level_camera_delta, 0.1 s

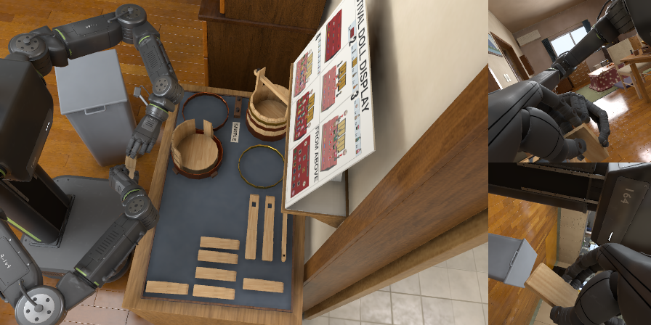R -270 1026 491, 13 54 83, -97 -10 22, 26, tips 13 20 104, 20 58 105, 6 59 105, -9 36 47, -18 36 42. L -253 973 529, -41 81 -41, 14 50 86, 12, tips 12 -26 105, 20 -51 106, 5 -51 106, -8 -34 55, -18 -33 50. Base. Camera 1183, 6 89 46, 100 -6 0

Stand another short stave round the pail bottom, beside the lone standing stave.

R500500500500500500485t501512497i499494499m500495498r500500500l500500500 L499501499500500500489t500494500i500506500m500506500r500500499l500500500 B500500500
